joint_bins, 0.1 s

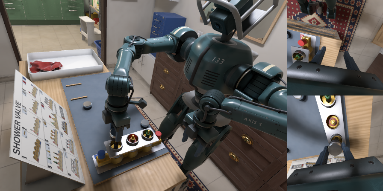R joints 94 -2 -93 55 -85 89 -121, 543 38 157, 0 0 -100, 6 100 0, 42. L joints 113 59 -112 134 97 -81 68, 325 211 156, -1 0 -100, 6 100 0, 59. Torso joints 424. Base. Camera 738 408 649, -50 -63 -59, -83 54 13

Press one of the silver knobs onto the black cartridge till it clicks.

127 127 128 128 128 127 129 75 128 128 128 128 128 128 128 136 128 128 128 128
